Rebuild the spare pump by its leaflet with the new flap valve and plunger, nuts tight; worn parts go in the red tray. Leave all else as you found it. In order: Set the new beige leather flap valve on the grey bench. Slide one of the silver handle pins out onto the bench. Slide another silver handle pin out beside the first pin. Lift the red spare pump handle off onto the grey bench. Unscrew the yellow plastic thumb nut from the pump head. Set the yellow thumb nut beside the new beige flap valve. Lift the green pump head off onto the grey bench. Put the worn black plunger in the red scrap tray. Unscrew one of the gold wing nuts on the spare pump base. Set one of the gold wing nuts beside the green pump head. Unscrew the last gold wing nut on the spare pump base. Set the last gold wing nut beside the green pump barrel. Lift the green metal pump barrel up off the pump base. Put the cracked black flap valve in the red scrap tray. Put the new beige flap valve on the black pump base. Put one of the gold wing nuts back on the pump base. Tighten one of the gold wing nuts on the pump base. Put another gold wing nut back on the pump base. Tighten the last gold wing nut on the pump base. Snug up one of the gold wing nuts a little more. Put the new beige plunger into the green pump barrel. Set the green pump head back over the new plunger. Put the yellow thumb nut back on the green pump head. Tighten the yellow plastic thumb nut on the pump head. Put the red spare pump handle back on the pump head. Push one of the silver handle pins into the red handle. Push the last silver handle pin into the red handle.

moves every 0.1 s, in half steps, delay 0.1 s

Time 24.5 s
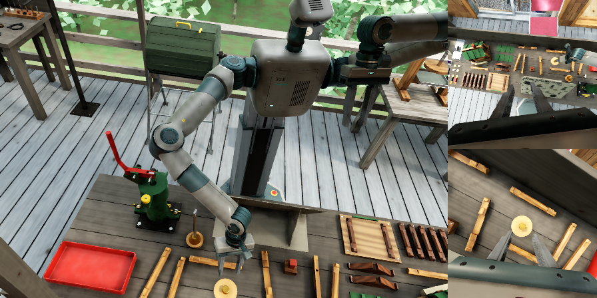C545 R529773354497597477401494487055e472671420 L614642417504594466401500487044e692583466

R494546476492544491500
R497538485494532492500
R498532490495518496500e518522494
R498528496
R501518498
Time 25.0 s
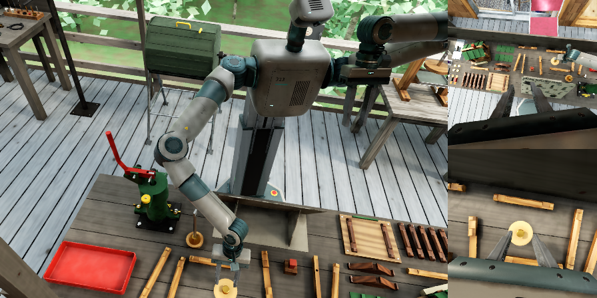C545 R527783349496597475401500515055e475680420 L614642417504594466401500487044e692583466

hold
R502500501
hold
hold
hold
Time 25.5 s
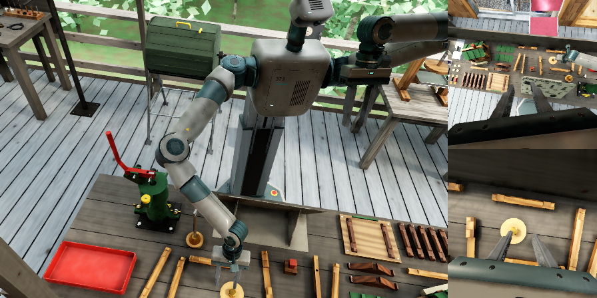C545 R527785349496597474401500515055e476681420 L614642417504594466401500487044e692583466

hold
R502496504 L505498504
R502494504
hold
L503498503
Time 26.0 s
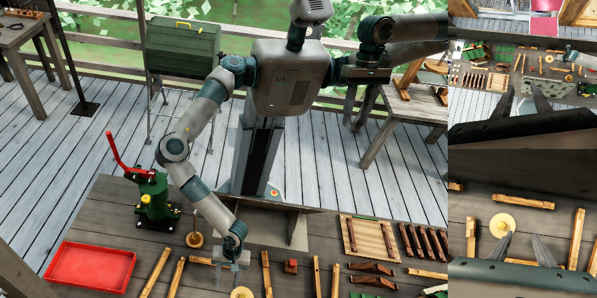C545 R527785349496597474401500515055e476681420 L615642417504594466401500487044e692583466

hold
hold
R522500493
R543504484
R565506474
R570510471
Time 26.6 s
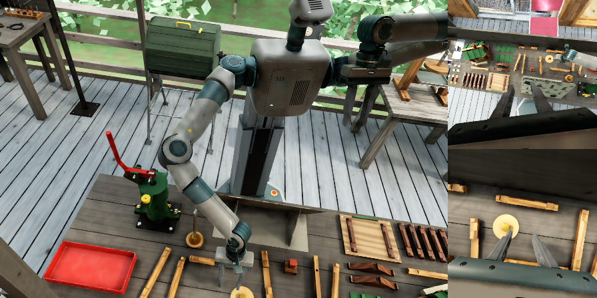C545 R532785347496597474401500515055e478681418 L615642417504594466401500487044e693583466

R569516470
R558526473
R535538480
R518548489 L499498504
R504546495
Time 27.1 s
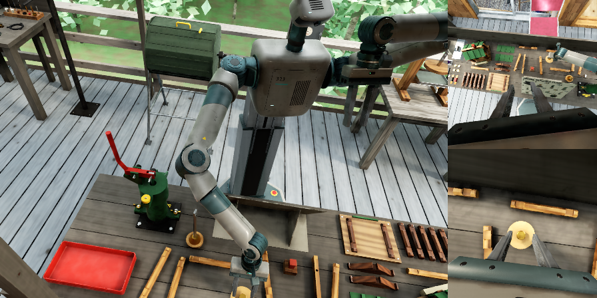C545 R544791341496597475401500515055e493687413 L615642416504594466401500487044e693583466

R501534496
R498518499
R500506500
hold
hold
